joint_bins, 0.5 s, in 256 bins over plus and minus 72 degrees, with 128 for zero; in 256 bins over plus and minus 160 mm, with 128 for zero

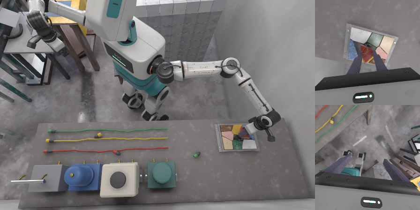R joints 125 53 -85 115 -55 109 -111, 330 -220 325, 0 0 -100, 0 -100 0, 128. L joints 79 136 -96 66 104 -81 -7, -83 756 91, 1 -1 -100, 91 -42 1, 41. Torso joints 381. Camera 468 536 1120, -31 -25 -92, -66 75 2

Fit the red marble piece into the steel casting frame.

128 128 128 128 128 128 128 255 137 121 118 109 127 131 123 63 128
